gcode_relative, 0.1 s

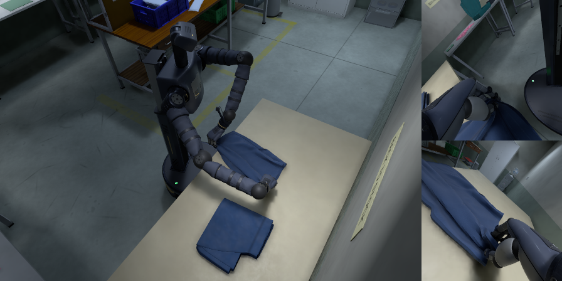R 603 -398 841, 4 16 -99, 25 95 17, 13, tips 15 33 124, 21 61 125, 4 62 125, -12 61 121, -28 63 109. L 251 -159 825, 0 0 -100, 70 71 0, 0, tips 20 -47 122, 31 -56 126, 4 -49 124, -13 -47 122, -27 -49 109. Base. Camera 622 -1170 2147, -23 59 -77, 96 28 -7

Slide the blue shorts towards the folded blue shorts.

T1 G91 G1 X-1.1 Y-2.9 Z0.0 A0.0 B0.0 C0.0 S27.5
T1 M100 (thumb) 0.2 -1.0 -0.1
T1 M100 (index) -0.1 2.1 0.0
T1 M100 (middle) 0.0 2.1 0.0
T1 M100 (ring) 0.0 1.9 0.1
T1 M100 (little) 0.0 2.9 0.0
